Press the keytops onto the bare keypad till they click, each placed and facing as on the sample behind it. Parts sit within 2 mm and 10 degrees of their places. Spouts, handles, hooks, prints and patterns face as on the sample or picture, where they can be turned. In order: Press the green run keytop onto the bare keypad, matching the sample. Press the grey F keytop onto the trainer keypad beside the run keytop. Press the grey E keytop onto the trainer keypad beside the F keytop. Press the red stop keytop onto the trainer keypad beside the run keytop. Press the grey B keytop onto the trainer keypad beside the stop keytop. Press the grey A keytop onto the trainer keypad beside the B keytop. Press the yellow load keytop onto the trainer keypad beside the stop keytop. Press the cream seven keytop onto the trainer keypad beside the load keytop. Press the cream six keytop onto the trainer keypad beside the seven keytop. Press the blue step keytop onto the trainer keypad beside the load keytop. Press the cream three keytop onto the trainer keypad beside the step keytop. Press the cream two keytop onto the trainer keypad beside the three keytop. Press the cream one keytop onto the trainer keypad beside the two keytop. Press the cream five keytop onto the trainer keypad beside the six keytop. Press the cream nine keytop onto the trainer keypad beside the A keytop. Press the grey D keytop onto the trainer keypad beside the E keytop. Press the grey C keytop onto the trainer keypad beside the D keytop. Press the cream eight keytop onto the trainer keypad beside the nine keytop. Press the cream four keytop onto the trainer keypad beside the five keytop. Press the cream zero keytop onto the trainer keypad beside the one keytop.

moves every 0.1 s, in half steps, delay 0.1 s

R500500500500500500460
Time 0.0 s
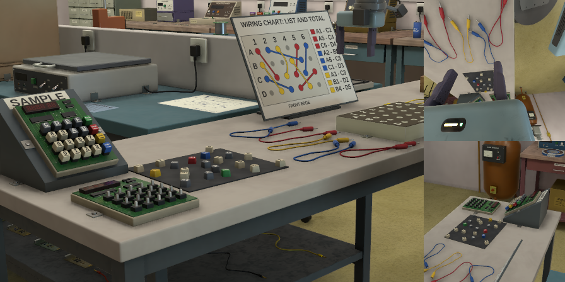C512 R586542648501600500567499426072e619449586

R480508488500504500460
R450518469500508500460
R423530452500512500460
R409542441500516500500
R402548436500518500500
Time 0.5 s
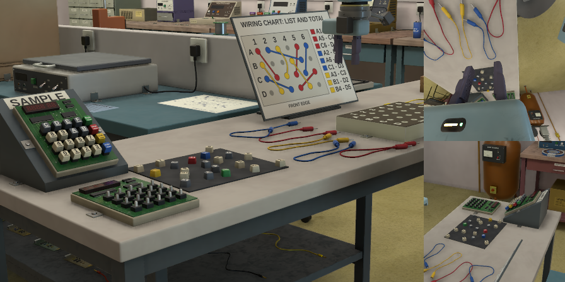C512 R574547640501600500562500421030e615450585

R398550433500518500500
R399550435498518501500
R399552435499518503500
R398554438501518502500
R400556437500518500500
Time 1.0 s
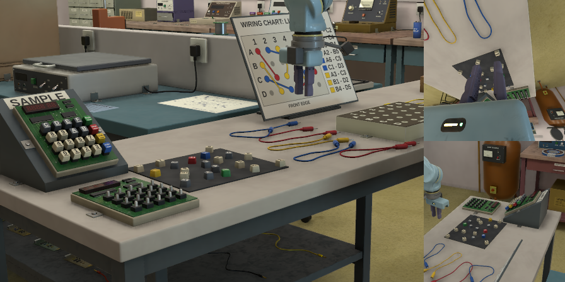C512 R543563621500600500546500411024e592458584

R399558435500518500500
R399558435501518502500
R402560436501518502500
R404562439498516501500
R418554450498514501500
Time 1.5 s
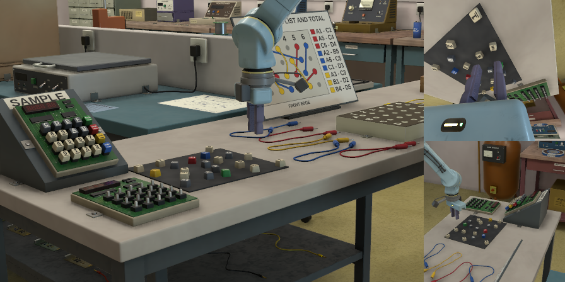C512 R515579604500600500530500405024e568472577

R437542460501510502500
R462526474501508502500
R483512489
R493504499
R497502499
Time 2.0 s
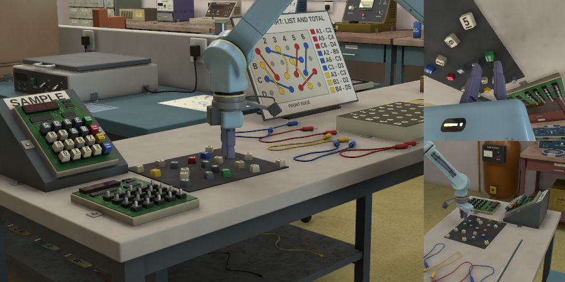C512 R505586598500600500524500403024e561480573

hold
hold
R500502500
R496516500
R491530500
R493532499
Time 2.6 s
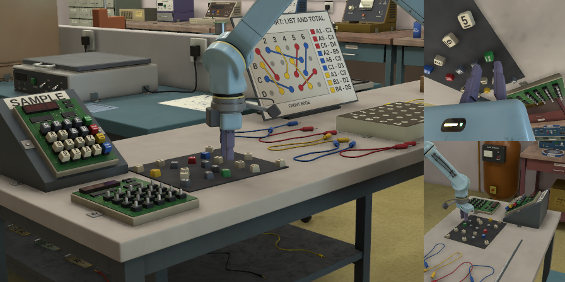C512 R504589598500600500525500403024e559482574

R499526498
R500518500
R500512500500500500477
R499506503
hold
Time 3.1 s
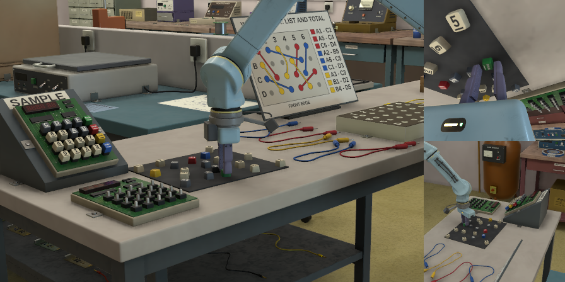C512 R504594597500600500525500403019e556485574

hold
hold
hold
hold
R500478500
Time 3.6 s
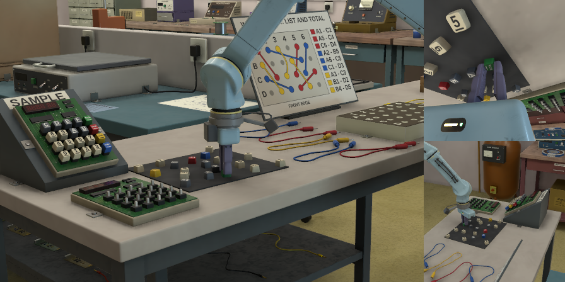C512 R504594598500600500525500403015e556485574

R497460499500506500500
R487464489500530500500
R473480478499556498500
R461486468499578498500
R456486466500590500500
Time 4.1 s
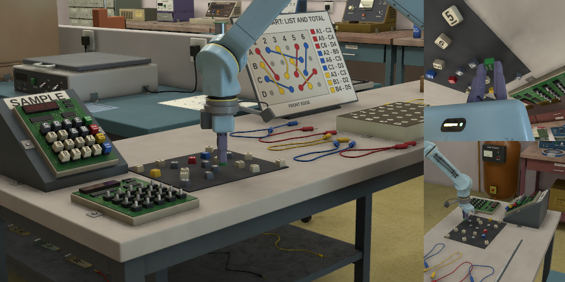C512 R500587595500600500495500400015e557484567

R454488463500596500500
R454490463498596501500
R454490463498596501500
R455492465499594498500
R455492465499596498500e479550450
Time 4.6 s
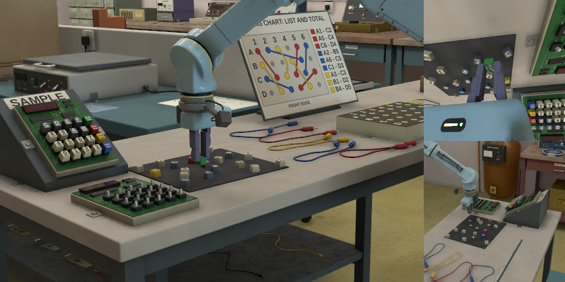C512 R488584586500600500423500437015e552492554

R455492465498596501500e480552452
R454490463498596501500e481552463
R455490465500594500500
R456494466500592500500
R459500467498588501500
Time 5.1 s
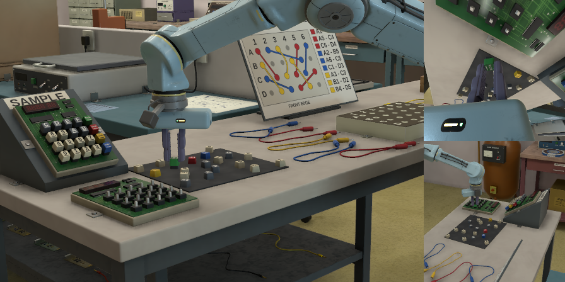C512 R474581575500600501405500532015e545509542

R468508476498572501500
R477512482500552500500
R486510489500530500500
R493506495498514501500
hold
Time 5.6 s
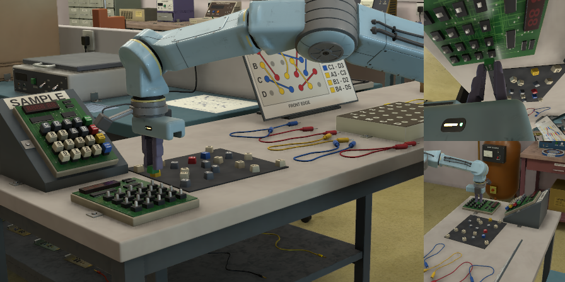C512 R467583570500600500433500574015e542518541

R501502502
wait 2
R500500500
hold
R500502500
R499506503
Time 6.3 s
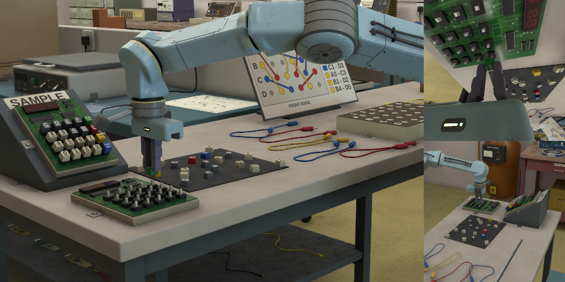C512 R467584570500600500434500575015e542518541

R500510504500502500500
R500512504
R501512502
R500516500
R500520500
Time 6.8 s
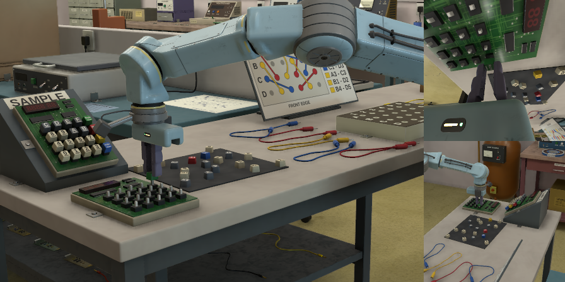C512 R467587571500600500434500575015e542519541

R498530501
R496542500
R496548500
hold
R498526501
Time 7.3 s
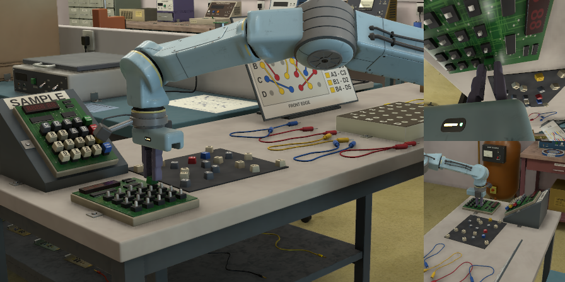C512 R467588571499600499434500575015e541521542

R499502503
R499498503
R499496503
hold
hold
R499496503500500500510
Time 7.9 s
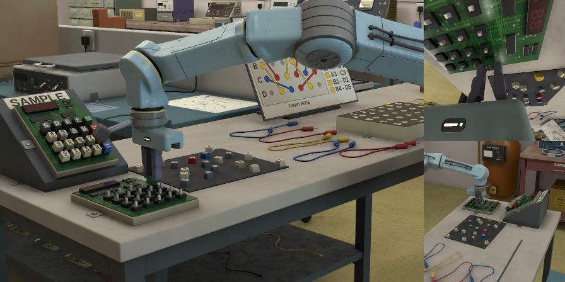C512 R467588571500600500434500575015e542520541

R499496503500500500509
hold
hold
R500492500
R500476500
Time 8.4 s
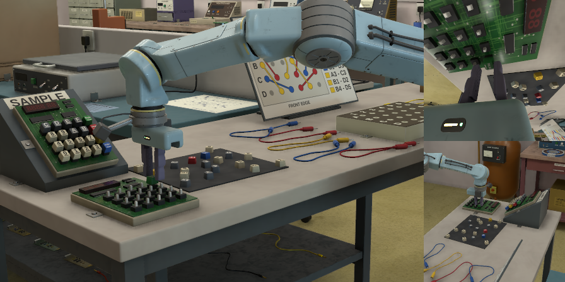C512 R467587571500600500434500575024e542519542

R513472511500506500500
R534486536500514500500
R552502558500520500500e512472489
R565514574500524500500
R570522579500526500500
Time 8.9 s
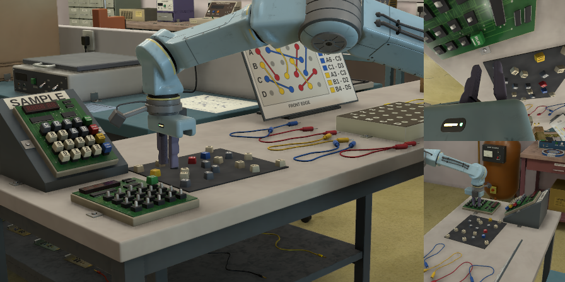C512 R476584580500600500443500582024e544513540

R569524577500526500500
R562526567501524497500
R547522552501518497500
R529516535500512500500
R515510520
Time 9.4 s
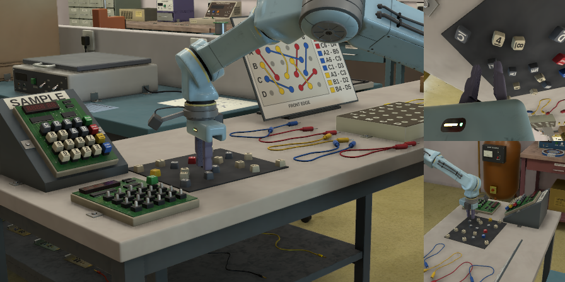C512 R492590598500600500462500592024e545509542

R506504508500502500500
hold
hold
hold
R503508501
R505514502
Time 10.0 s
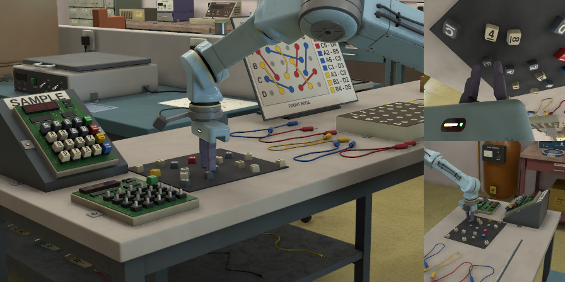C512 R494592599500600500463500593024e545509543

R503516501
R502512499500500500476
R501506497
hold
hold
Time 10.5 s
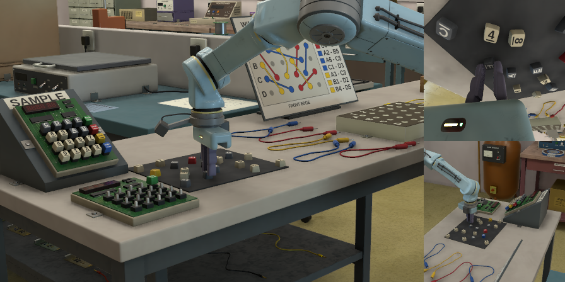C512 R494594599500600500463500593015e545510543

hold
hold
hold
R500480500
R497460495
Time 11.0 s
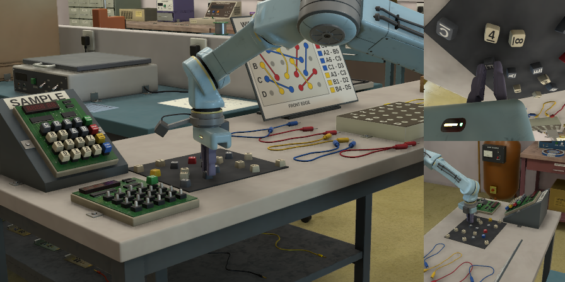C512 R494593599500600500463500593015e545509543

R474458471500492500500
R447468444502482499500
R426474421502476499500
R418472410500474500500e491528487
R416478411498474501500
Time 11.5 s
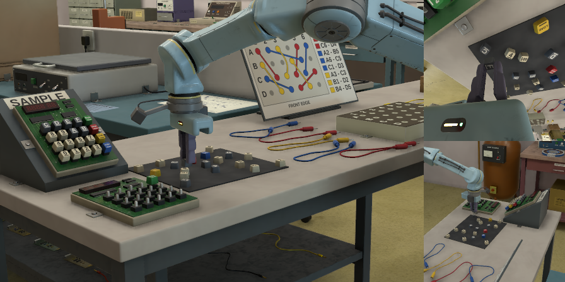C512 R479583584500600501449500586015e545511540

R420488415498474501500
R436500432500478500500
R454510449500484500500
R472512472498492501500
R486508487498496501500
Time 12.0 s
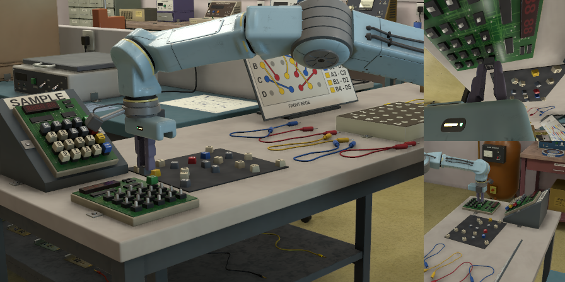C512 R463583568501600500435500576015e541520543

R495504496
hold
hold
hold
R501510502
R501520502501502502500
